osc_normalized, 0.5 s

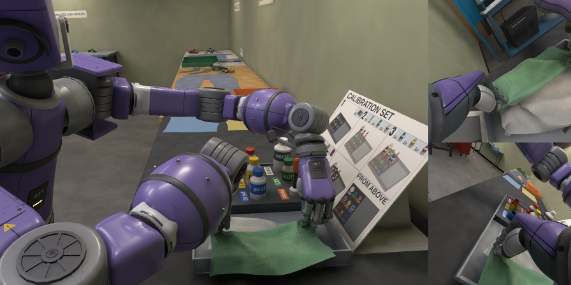R 405 98 64, 0 0 -100, -35 94 0, 0, tips 14 38 125, 21 51 126, 1 53 126, -13 47 121. L 596 169 64, -3 8 -100, -35 93 9, 0, tips 15 -44 124, 23 -50 126, 7 -51 125, -13 -47 122. Base. Camera 596 -456 480, -30 89 -36, 95 30 -3

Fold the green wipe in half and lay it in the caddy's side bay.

[-0.074, 0.195, -0.060, 0.000, 0.000, 0.000, 1.00, 0.000, 0.000, 0.000, 0.000, 0.000, 0.000, 0.000, 0.000, 0.000, 0.000, 0.000, 0.000, -0.065, 0.191, -0.061, 0.055, 0.015, 0.003, 1.00, 0.000, 0.000, 0.000, 0.000, 0.000, 0.000, 0.000, 0.000, 0.000, 0.000, 0.000, 0.000, 0.000, 0.000, 0.000]
